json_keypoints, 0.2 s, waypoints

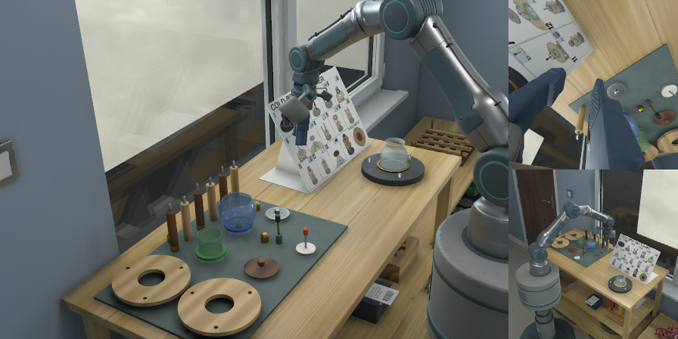R 652 -170 191, 6 4 -100, -62 78 0, 42. Base. Camera -190 1222 946, 52 -72 -46, -82 -57 -4
{"arm": {"points": [644.5, -175.2, 310.7, 671.1, -194.1, 191.2, 632.7, -145.6, 191.0]}, "base": [0.0, 0.0, 0.000]}

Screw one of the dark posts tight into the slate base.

{"arm": {"points": [678.3, -124.9, 319.7, 709.1, -138.4, 200.4, 664.3, -95.8, 200.1]}}
